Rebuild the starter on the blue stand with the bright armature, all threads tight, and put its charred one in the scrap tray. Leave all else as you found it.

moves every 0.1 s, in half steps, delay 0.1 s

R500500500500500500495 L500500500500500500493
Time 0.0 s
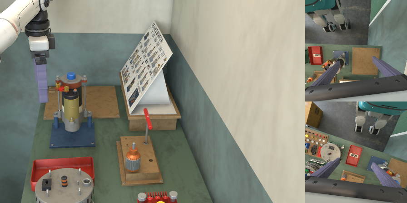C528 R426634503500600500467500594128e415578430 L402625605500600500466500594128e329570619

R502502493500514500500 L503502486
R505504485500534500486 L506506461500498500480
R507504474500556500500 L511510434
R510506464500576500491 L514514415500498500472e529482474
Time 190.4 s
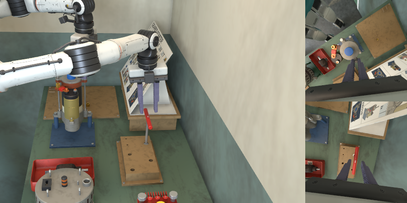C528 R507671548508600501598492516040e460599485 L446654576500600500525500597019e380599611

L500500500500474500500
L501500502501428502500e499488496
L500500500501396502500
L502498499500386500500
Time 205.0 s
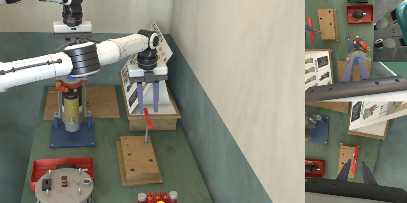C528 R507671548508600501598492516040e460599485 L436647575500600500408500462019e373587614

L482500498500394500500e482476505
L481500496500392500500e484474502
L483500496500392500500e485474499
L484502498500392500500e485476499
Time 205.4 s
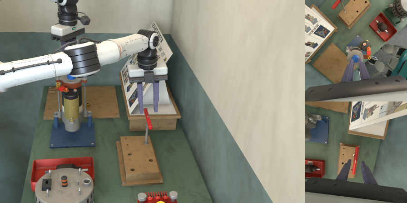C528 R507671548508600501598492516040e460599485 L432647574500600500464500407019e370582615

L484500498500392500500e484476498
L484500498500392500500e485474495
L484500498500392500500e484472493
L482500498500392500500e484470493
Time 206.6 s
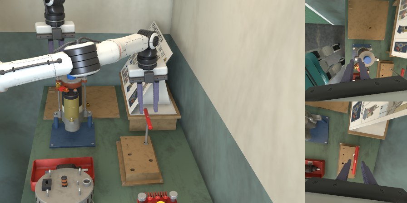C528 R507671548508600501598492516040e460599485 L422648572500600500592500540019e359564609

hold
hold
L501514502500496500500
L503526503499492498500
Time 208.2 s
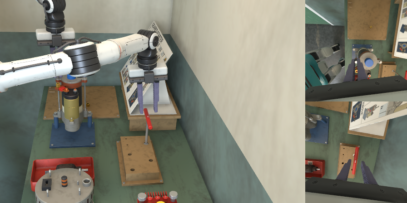C528 R507671548508600501598492516040e460599485 L422654573500600500597500523009e361567611

L499504498500614500500
L499504498497614499500e503528520
L497504499498614501500
L497504499498614501500
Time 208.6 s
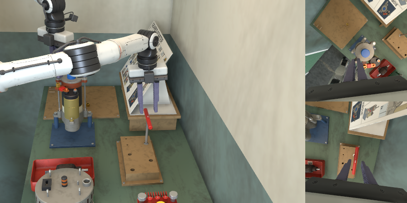C528 R507671548508600501598492516040e460599485 L422654573500600500582500442009e362574616

L497502499498612501500
L498502501498612501500
L498502501500614500500
L498502501500614500500e505522509
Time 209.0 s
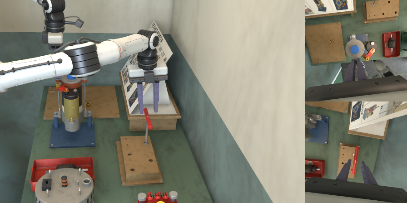C528 R507671548508600501598492516040e460599485 L422654573500600500510500400009e364580620

L498502501498612501500
L498502501500612500500
L498502501500614500500
L498502501501614502500
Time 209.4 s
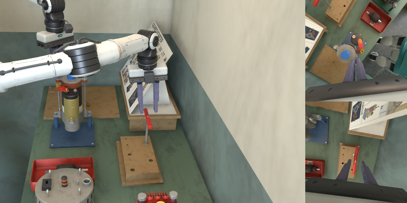C528 R507671548508600501598492516040e460599485 L422654573500600500431500427009e365586622

L498502501501612502500e506518504
L498502501500612500500
L498502501500614500500
L498502501499614503500
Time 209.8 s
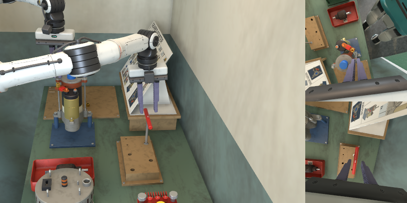C528 R507671548508600502598492516040e460599485 L422654573500600500400500504009e366590623

L498502501501612502500
L500502500500612500500e501514504
L500502500500614500500
L500502500500614500500
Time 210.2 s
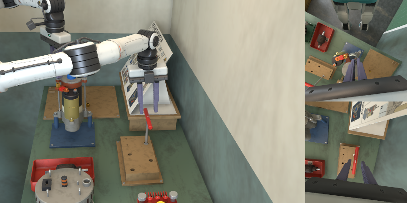C528 R507671548508600501598492516040e460599485 L422654573500600500438500578009e367594624

L500502500500612500500
L500502500500604500500
L500498500500566500500
L500494500500524500500
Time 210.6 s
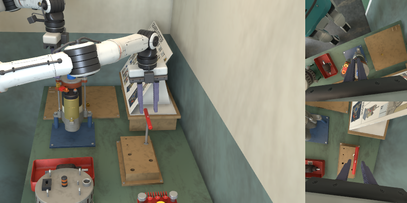C528 R507671548508600501598492516040e460599485 L422654573500600500516500599009e368598624

hold
hold
L500498500
L500500500500500500510
hold
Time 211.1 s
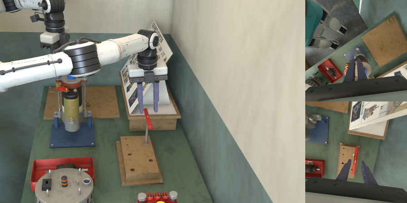C528 R507671548508600501598492516040e460599485 L422654573500600500527500596009e368599624

hold
hold
L500502500500492500500
L500502500500452500500e497488499
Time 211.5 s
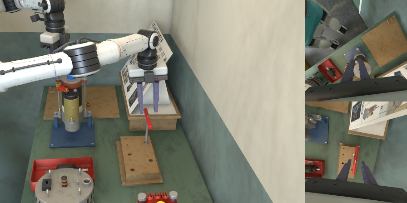C528 R507671548508600501598492516040e460599485 L422654573500600500526500597019e368599624

L500500500500408500500
L500498500500388500500
L500500500500384500500
L500500500500384500500
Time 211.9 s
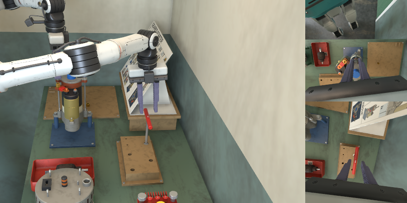C528 R507671548508600501598492516040e460599485 L422654573500600500460500592019e368596624

L500500500500386500500e493478498
L500500500500386500500
L500500500500384500500
L500500500500384500500
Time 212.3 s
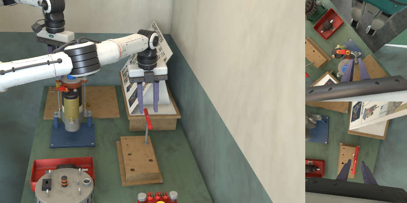C528 R507671548508600501598492516040e460599485 L422654573500600500404500528019e367592623

L500500500500386500500e492478497
L500500500500386500500
L500498500500384500500
L500500500500384500500e493474492
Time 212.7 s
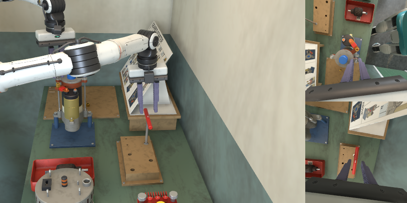C528 R507671548508600501598492516040e460599485 L422654573499600500417500445019e366588622

L500500500500386500500
L500498500500386500500
L500500500500384500500
L500500500502384499500
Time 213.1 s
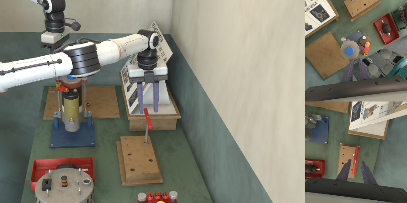C528 R507671548508600501598492516040e460599485 L422654573500600499489499401019e364582621

L499500498502386499500e494468485
L499500498500386500500
L500500500500384500500
L500500500500384500500e492468479
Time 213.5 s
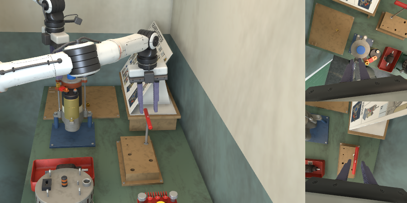C528 R507671548508600501598492516040e460599485 L422654573500600500569500428019e363576618

L500498500500386500500
L500498500500386500500
L500500500500392500481
L500500500500432500500
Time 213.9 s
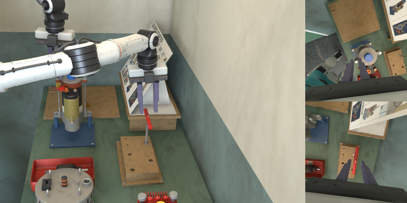C528 R507671548508600501598492516040e460599485 L422654573500600500600500506019e361570614

L500500500
hold
hold
hold
L500500500501508502500
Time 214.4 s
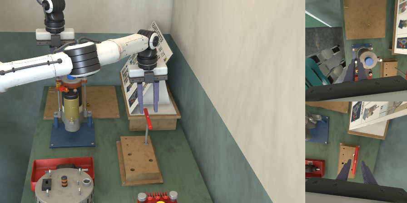C528 R507671548508600501598492516040e460599485 L422654573500600500597500525009e360567612

L500500500501546502500
L500500500500588500500
L500500500498608501500
L500500500498612501500e505528519
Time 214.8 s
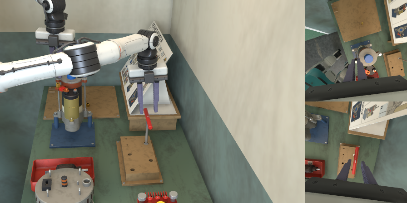C528 R507671548508600501598492516040e460599485 L422654573500600500600500491009e361570614

L500500500498612501500
L498500501500612500500
L498500501499610498500
L498500501498610501500
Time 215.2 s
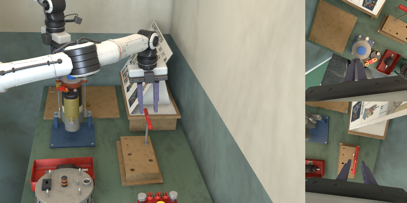C528 R507671548508600501598492516040e460599485 L422654573500600500559500419009e363577618

L498500501498612501500
L498500501500612500500e505520509
L498500501500612500500
L498500501500612500500
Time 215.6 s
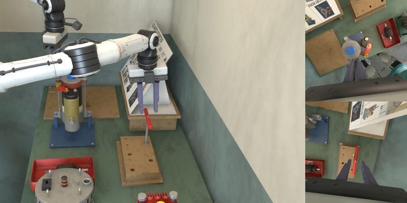C528 R507671548508600501598492516040e460599485 L422654573500600500479500402009e364582621

L498500501500612500500
L498500501500612500500
L498500501500610500500e504518505
L498500501500610500500
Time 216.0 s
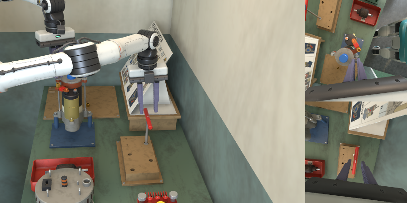C528 R507671548508600501598492516040e460599485 L422654573500600500413500451009e366588623

L498500501500612500500
L498500501500612500500
L500500500500612500500e505516502
L500500500500612500500
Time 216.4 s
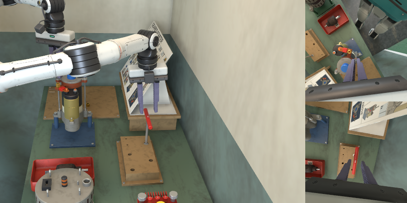C528 R507671548508600501598492516040e460599485 L422654573500600500405500533009e367593624

L500500500500612500500
L500500500500612500500
L500500500500612500500
L500500500500612500500e503510501
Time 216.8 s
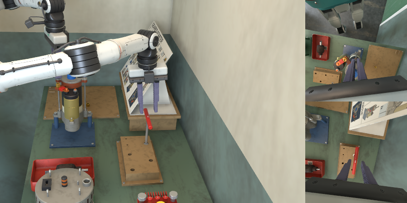C528 R507671548508600501598492516040e460599485 L422654573500600500462500592009e368596624

L500500500500612500500
L500500500500604500500
L500500500500564500500
L500500500500522500500
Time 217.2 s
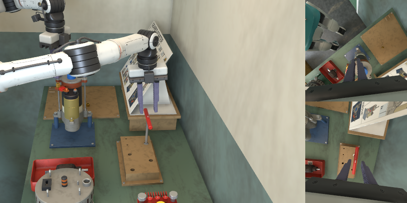C528 R507671548508600501598492516040e460599485 L422654573500600500542500591009e368599624

hold
hold
L500500500500500500510
hold
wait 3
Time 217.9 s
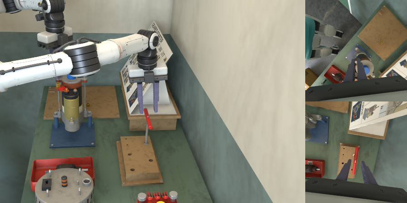C528 R507671548508600501598492516040e460599485 L422654573500600500551500586009e369600624

hold
L500500500500492500500
L500500500500452500500
L500500500500408500500
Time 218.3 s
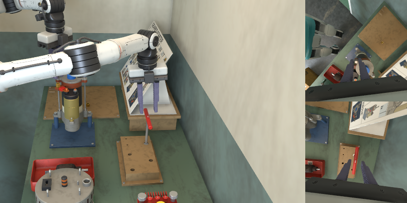C528 R507671548508600501598492516040e460599485 L422654573500600500549500587019e369600624

L500500500500388500500e497480497
L500500500500386500500
L500500500500384500500
L500500500500384500500
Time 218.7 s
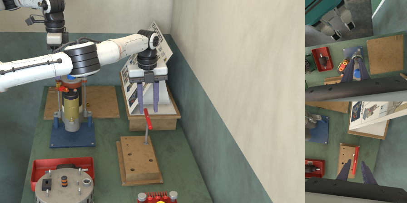C528 R507671548508600501598492516040e460599485 L422654573500600500475500597019e368596624

L500500500500384500500
L500500500498386501500e493478498
L500500500500386500500
L500500500500384500500
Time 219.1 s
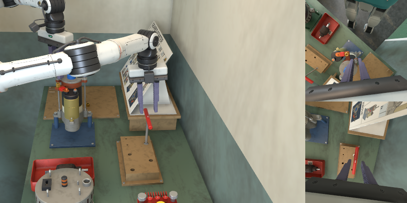C528 R507671548508600501598492516040e460599485 L422654573500600500410500543019e367593623

L500500500500384500500
L498500501500384500500
L500500500500386500500e492474495
L500500500500386500500
